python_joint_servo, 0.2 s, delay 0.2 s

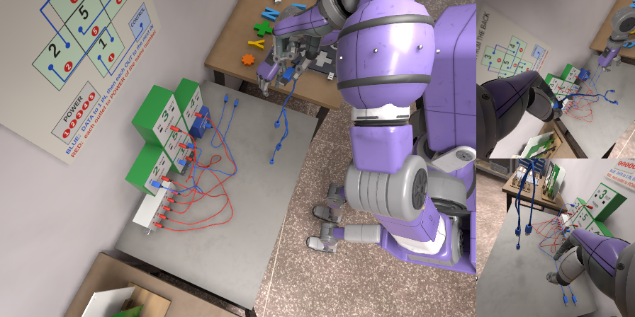R joints 82 56 -41 98 96 -81 -21, 500 -209 271, -12 9 -99, 54 84 1, 18, tips 15 23 124, 15 70 126, 7 44 74, -10 41 66. L joints 163 5 -82 62 97 -110 28, 450 -6 635, -4 38 -93, -92 35 18, 2, tips 14 -36 124, 16 -61 125, 7 -45 63, -11 -43 55. Torso joints 442. Base. Camera 445 364 1094, 11 -34 -93, -96 -28 -1
right.servo_j([1.427, 0.970, -0.720, 1.709, 1.679, -1.407, -0.362])
right.gripper.move(0.018)
right.move_thumb(0.015, 0.023, 0.124)
right.move_index(0.015, 0.070, 0.126)
right.move_middle(0.007, 0.044, 0.074)
right.move_ring(-0.010, 0.041, 0.066)
left.servo_j([2.837, 0.090, -1.432, 1.080, 1.694, -1.922, 0.489])
left.gripper.move(0.002)
left.move_thumb(0.014, -0.036, 0.124)
left.move_index(0.016, -0.061, 0.125)
left.move_middle(0.007, -0.045, 0.063)
left.move_ring(-0.011, -0.043, 0.055)
torso.move(0.442)
base.move(0.000, 0.000, 0.000)

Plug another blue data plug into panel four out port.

right.servo_j([1.472, 0.870, -0.706, 1.563, 1.832, -1.487, -0.139])
right.gripper.move(0.019)
left.servo_j([2.837, 0.090, -1.431, 1.080, 1.695, -1.922, 0.489])
left.gripper.move(0.000)
left.move_thumb(0.015, -0.045, 0.121)
left.move_index(0.018, -0.051, 0.122)
left.move_ring(-0.011, -0.042, 0.056)
